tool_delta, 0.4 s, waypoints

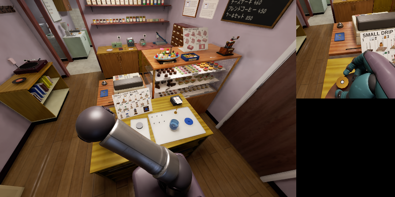R -385 657 480, -67 74 3, 5 0 100, 21, tips 16 22 125, 15 71 125, 6 43 74, -10 40 66, -22 39 59. Base. Camera 978, 0 70 72, 100 0 0

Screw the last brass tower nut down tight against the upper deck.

R500499500493500507501t499499500i500501500m500500500r500500500l500500500 B500500500
